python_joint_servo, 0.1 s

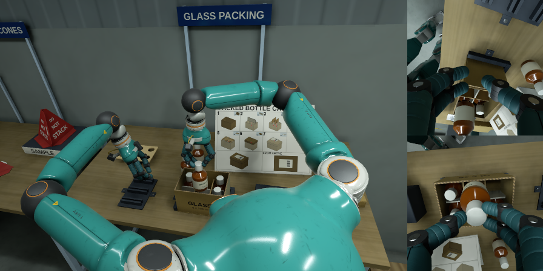R joints 106 43 -68 102 106 -95 35, 391 -24 1090, 1 1 -100, 66 75 1, 18, tips 0 -18 145, 12 16 146, -12 17 147. L joints 91 56 -68 82 -65 88 21, 491 138 1038, -16 -32 -93, 90 -44 -1, 15, tips 0 17 145, 12 -16 147, -12 -16 147. Torso joints 485. Base. Camera -255 240 1681, 75 -34 -57, -45 -89 -6
right.servo_j([1.845, 0.745, -1.191, 1.783, 1.842, -1.661, 0.606])
right.gripper.move(0.018)
right.move_thumb(0.000, -0.018, 0.145)
right.move_index(0.012, 0.016, 0.146)
right.move_middle(-0.012, 0.017, 0.147)
left.servo_j([1.587, 0.975, -1.193, 1.434, -1.143, 1.533, 0.358])
left.gripper.move(0.015)
left.move_thumb(0.000, 0.017, 0.145)
left.move_index(0.012, -0.016, 0.147)
left.move_middle(-0.012, -0.016, 0.147)
torso.move(0.485)
base.move(0.000, 0.000, 0.000)

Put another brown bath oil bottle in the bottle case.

right.servo_j([1.808, 0.747, -1.215, 1.822, 1.782, -1.624, 0.621])
right.gripper.move(0.003)
right.move_thumb(0.000, 0.003, 0.135)
right.move_index(0.012, 0.000, 0.140)
right.move_middle(-0.012, -0.002, 0.139)
left.gripper.move(0.037)
left.move_thumb(0.000, 0.027, 0.145)
left.move_index(0.012, -0.026, 0.147)
left.move_middle(-0.012, -0.026, 0.147)
